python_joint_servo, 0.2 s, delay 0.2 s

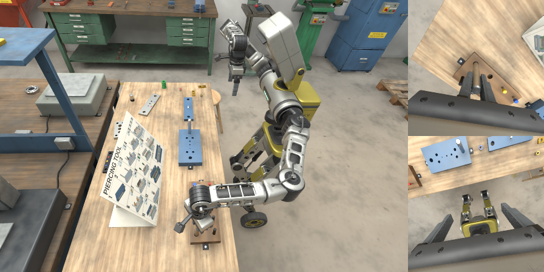R joints 128 25 -82 110 131 -98 91, 276 -45 333, 0 0 -100, 0 -100 0, 110. L joints 93 68 -91 65 90 -92 26, 466 528 123, 0 0 -100, 49 -87 0, 17. Torso joints 418. Base. Camera 507 833 921, -9 -68 -73, -100 7 5
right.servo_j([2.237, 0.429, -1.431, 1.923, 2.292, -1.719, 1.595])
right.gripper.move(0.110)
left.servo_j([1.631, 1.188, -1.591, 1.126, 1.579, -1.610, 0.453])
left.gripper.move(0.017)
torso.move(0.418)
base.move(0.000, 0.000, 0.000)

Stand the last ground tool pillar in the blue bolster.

right.servo_j([2.236, 0.430, -1.432, 1.926, 2.291, -1.717, 1.595])
left.servo_j([1.715, 1.173, -1.594, 1.318, 1.600, -1.687, 0.660])
left.gripper.move(0.000)
